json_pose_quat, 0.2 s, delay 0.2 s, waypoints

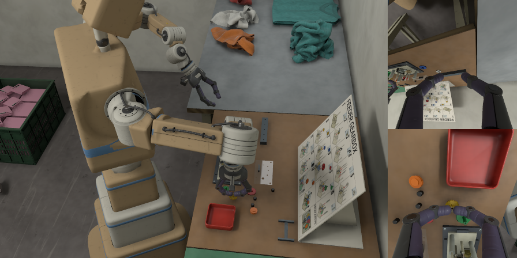R 309 -300 21, -1 0 -100, -88 47 1, 2, tips 0 -10 130, 0 9 130. L 409 112 108, 46 -46 -76, 71 71 0, 35, tips 0 26 146, 0 -25 147. Base. Camera -67 -1200 1196, 21 72 -66, 94 -33 -7
{"right": {"position": [0.309, -0.300, 0.021], "rotation": [0.001, 0.512, -0.859, -0.003], "gripper": 0.002, "thumb": [0.000, -0.010, 0.130], "index": [0.000, 0.009, 0.130]}, "left": {"position": [0.409, 0.112, 0.108], "rotation": [0.318, 0.360, 0.867, -0.131], "gripper": 0.035, "thumb": [0.000, 0.026, 0.146], "index": [0.000, -0.025, 0.147]}, "base": [0.000, 0.000, 0.000]}

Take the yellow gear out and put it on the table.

{"right": {"position": [0.309, -0.300, 0.006], "rotation": [-0.001, 0.510, -0.860, 0.000], "gripper": 0.001, "index": [0.000, 0.009, 0.131]}, "left": {"position": [0.408, 0.112, 0.108], "rotation": [0.318, 0.362, 0.866, -0.133], "gripper": 0.034}, "base": [0.001, 0.000, 0.001]}
